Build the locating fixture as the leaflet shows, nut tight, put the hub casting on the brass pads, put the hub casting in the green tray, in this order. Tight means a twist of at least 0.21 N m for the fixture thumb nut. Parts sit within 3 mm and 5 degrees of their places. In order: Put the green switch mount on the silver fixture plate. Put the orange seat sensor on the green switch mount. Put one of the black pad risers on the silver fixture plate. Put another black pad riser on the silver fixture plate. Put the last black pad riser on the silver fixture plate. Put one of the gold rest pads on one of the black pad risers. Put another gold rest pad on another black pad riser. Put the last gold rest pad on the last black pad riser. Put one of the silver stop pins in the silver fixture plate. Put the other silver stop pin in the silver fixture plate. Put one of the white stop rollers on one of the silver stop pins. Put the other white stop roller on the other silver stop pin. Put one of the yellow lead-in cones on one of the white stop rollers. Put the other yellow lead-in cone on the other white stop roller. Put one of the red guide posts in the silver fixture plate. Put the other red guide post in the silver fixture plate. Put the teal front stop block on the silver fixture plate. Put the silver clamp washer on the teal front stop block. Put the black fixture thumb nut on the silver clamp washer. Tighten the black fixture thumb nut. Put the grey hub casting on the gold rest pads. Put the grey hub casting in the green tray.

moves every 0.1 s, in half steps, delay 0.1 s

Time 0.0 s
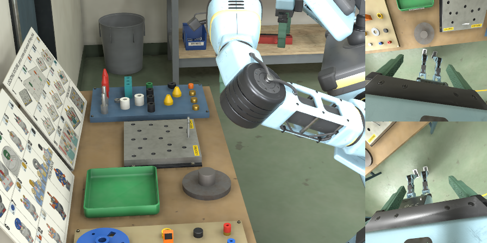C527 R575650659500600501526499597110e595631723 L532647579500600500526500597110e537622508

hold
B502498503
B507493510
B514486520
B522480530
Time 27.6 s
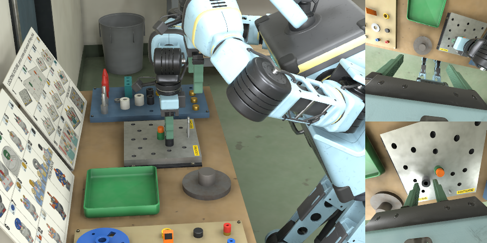C527 R494703621500600500491500600034e504650697 L512647580500600500492500600110e540622515

R485476565
R477496591
R475506604e522502592
R476510607e527504591
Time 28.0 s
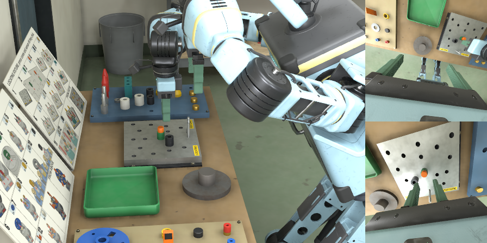C527 R491697634500600500491500600034e506648708 L512647580500600500492500600110e540622515

R476510607e532508587
R476510607e537508584
R476510607
R476510607
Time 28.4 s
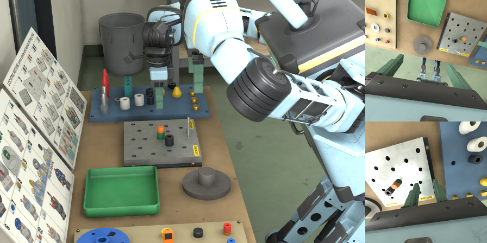C527 R486699657500600500491500600034e513649728 L512647580500600500492500600110e540622515

R477512605
R476512602
R478514592
R485518565
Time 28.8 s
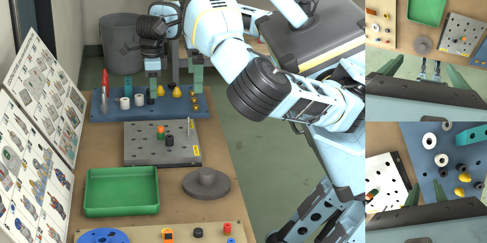C527 R480702680501600500491500600034e523652743 L512647580500600500492500600110e540622515

R490520537
R494514515
hold
hold
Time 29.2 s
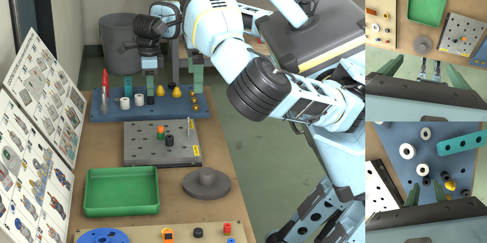C527 R478705690501600500491500600034e527654748 L512647580500600500492500600110e540622515

hold
R500500500
hold
R500500500499500502500
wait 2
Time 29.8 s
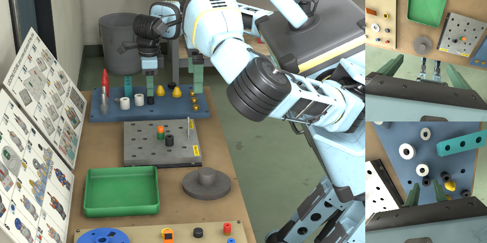C527 R478705690500600500491500600034e527654749 L512647580500600500492500600110e540622515

R502512501
R501526503
R501532503e500504500
R499530502
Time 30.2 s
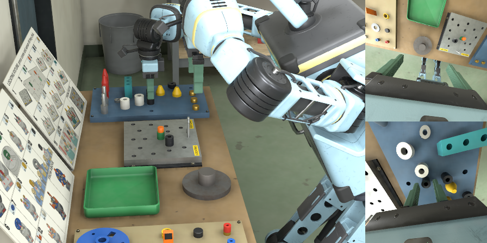C527 R478709690500600500491500600034e527655749 L512647580500600500492500600110e540622515

R500520500
R500512500
hold
hold
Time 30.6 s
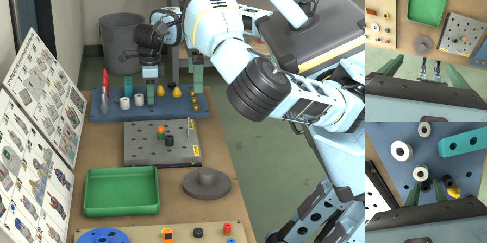C527 R478713690500600500491500600034e527656749 L512647580500600500492500600110e540622515

R500500500500500500466
hold
hold
hold
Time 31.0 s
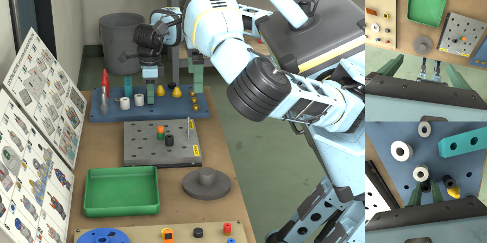C527 R478713690500600500491500600023e527656749 L512647580500600500492500600110e540622515

R500498500
R500482500
R501464498
R502452494
R500448483
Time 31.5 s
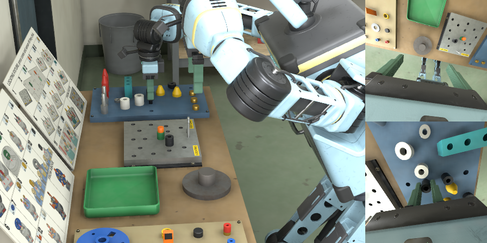C527 R478708690500600500491500600023e527655749 L512647580500600500492500600110e540622515

R498462450
R498480418
R498496400
R498500392e449492426
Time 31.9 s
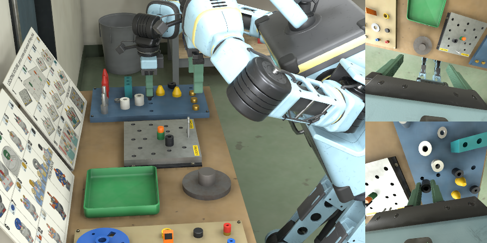C527 R478701678500600500491500600023e522652742 L512647580500600500492500600110e540622515

R497504391500498500500e450492417
R497502391e455494414
R497504391500500500500
R498504392
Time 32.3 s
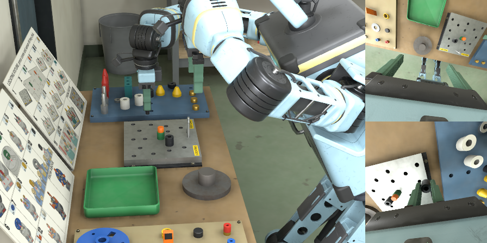C527 R477702654500600501491499600023e511651725 L512647580500600500492500600110e540622515

R499508398
R498510407
R499514434
R500516461
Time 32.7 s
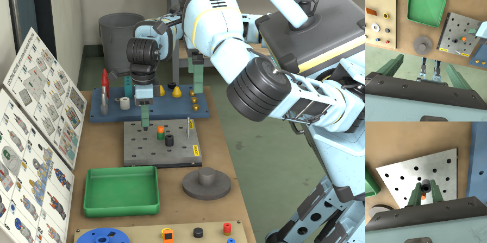C527 R477704632500600501491499600023e505651705 L512647580500600500492500600110e540622515

R499512484
hold
hold
hold
